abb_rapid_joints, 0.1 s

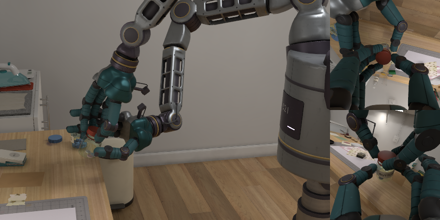R joints 36 87 18 93 120 66 -137, 853 -51 145, 87 49 2, 45 -82 35, 57, tips 0 -43 231, 37 124 232, 0 42 234, -37 124 232. L joints -23 60 -16 89 163 -16 131, 842 -37 197, 35 -11 -93, -17 97 -18, 48, tips 0 34 231, 37 -18 230, 0 -43 236, -37 -20 231. Torso joints 216. Camera 968 1413 796, -22 -91 -34, -97 23 2
T_ROB_R: MoveAbsJ [35.6,86.5,18.2,93.0,119.7,65.5,-137.1], vmax, fine, tool0;
T_ROB_R: g_MoveTo 56.6;
T_ROB_R: Set_thumb [0.0,-42.6,231.3];
T_ROB_R: Set_index [36.8,123.9,232.1];
T_ROB_R: Set_middle [0.0,42.3,234.4];
T_ROB_R: Set_ring [-36.8,123.9,232.1];
T_ROB_L: MoveAbsJ [-23.3,60.4,-15.6,89.0,163.0,-15.7,131.1], vmax, fine, tool0;
T_ROB_L: g_MoveTo 48.0;
T_ROB_L: Set_thumb [0.0,33.7,231.1];
T_ROB_L: Set_index [36.8,-18.4,230.5];
T_ROB_L: Set_middle [0.0,-42.6,236.1];
T_ROB_L: Set_ring [-36.8,-19.7,231.0];
Set_torso [216.2];

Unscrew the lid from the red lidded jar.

T_ROB_R: MoveAbsJ [35.4,86.7,18.2,93.1,119.8,65.7,-137.8], vmax, fine, tool0;
T_ROB_R: g_MoveTo 41.9;
T_ROB_R: Set_thumb [0.0,-16.6,223.1];
T_ROB_R: Set_index [36.9,124.6,232.2];
T_ROB_R: Set_middle [0.0,-1.0,217.7];
T_ROB_R: Set_ring [-36.9,124.6,232.2];
T_ROB_L: MoveAbsJ [-22.5,60.1,-14.3,88.8,161.2,-16.4,141.0], vmax, fine, tool0;
T_ROB_L: g_MoveTo 33.0;
T_ROB_L: Set_thumb [0.0,11.6,223.5];
T_ROB_L: Set_index [36.9,-17.5,230.1];
T_ROB_L: Set_middle [0.0,-14.3,227.9];
T_ROB_L: Set_ring [-36.9,-17.2,230.5];
